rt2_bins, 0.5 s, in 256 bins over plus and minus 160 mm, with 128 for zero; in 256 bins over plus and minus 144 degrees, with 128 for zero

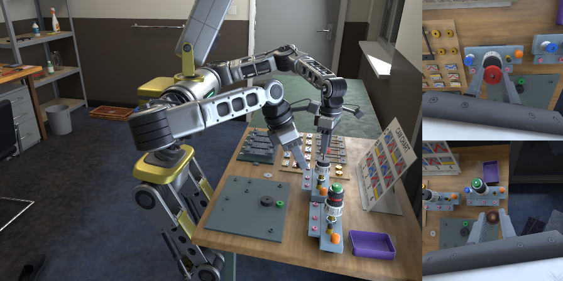R 446 -251 280, 45 12 -88, 26 -96 0, 25. L 509 41 188, 0 0 -100, -23 -97 0, 32. Base. Camera 472 -1044 703, -29 86 -43, 95 32 -2

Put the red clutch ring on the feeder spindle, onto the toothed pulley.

0 128 128 128 128 128 128 225 128 128 120 128 128 128 203 128 128 128
